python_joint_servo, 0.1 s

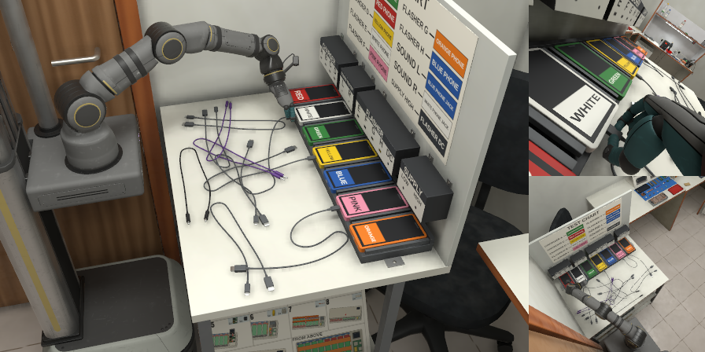R joints -21 61 -2 54 142 -73 -51, 620 76 824, 22 1 -97, -3 -100 -2, 1, tips 14 30 90, 15 48 91, 5 38 52. Torso joints 486. Base. Camera 255 -1231 1760, 16 74 -65, 98 -22 -1
arm.servo_j([-0.360, 1.060, -0.040, 0.945, 2.483, -1.267, -0.883])
arm.gripper.move(0.001)
arm.move_thumb(0.014, 0.030, 0.090)
arm.move_index(0.015, 0.048, 0.091)
arm.move_middle(0.005, 0.038, 0.052)
torso.move(0.486)
base.move(0.000, 0.000, 0.000)

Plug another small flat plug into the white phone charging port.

arm.servo_j([-0.359, 1.056, -0.040, 0.949, 2.481, -1.265, -0.884])
arm.gripper.move(0.000)
arm.move_thumb(0.015, 0.032, 0.088)
arm.move_index(0.016, 0.045, 0.090)
